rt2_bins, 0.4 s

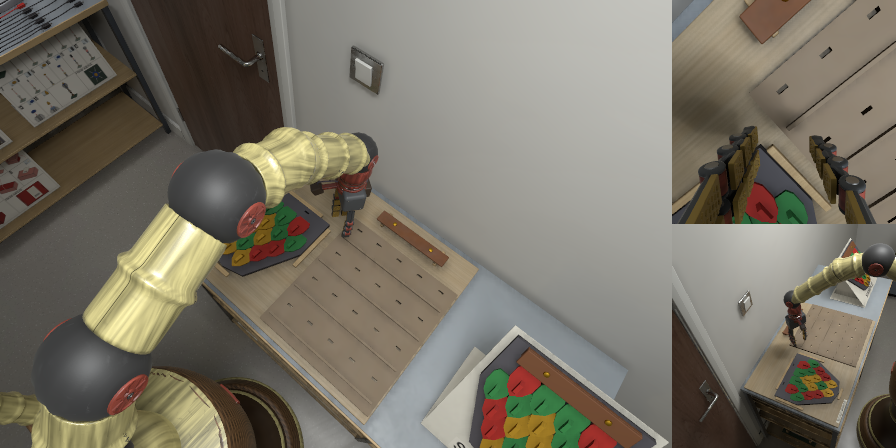R 688 73 93, -8 2 -100, -60 -80 3, 53. Base. Camera 284 -223 1042, 36 29 -89, 65 -76 2

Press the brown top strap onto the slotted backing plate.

0 163 80 128 126 124 70 153 128 128 128
